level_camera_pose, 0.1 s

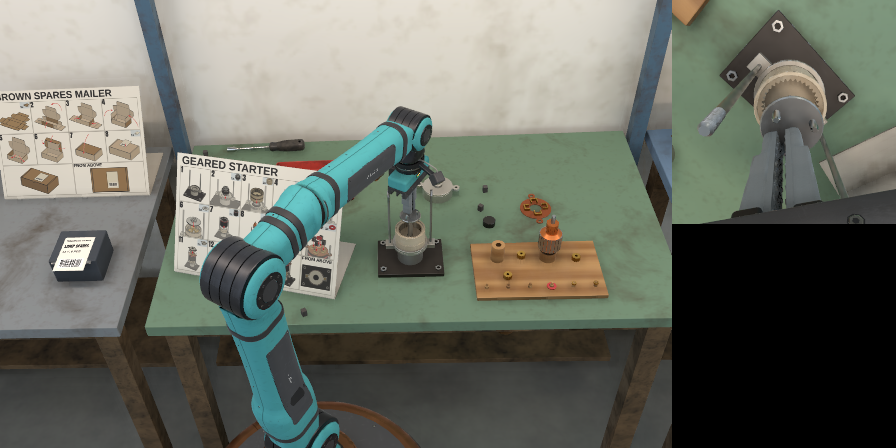R 87 1223 1357, 0 100 0, -55 0 -84, 5. Base. Camera 1391, -5 68 73, 100 7 0
R522806589500600500445500416005 B500500500

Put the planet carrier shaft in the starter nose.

R522808589500600500445500416000
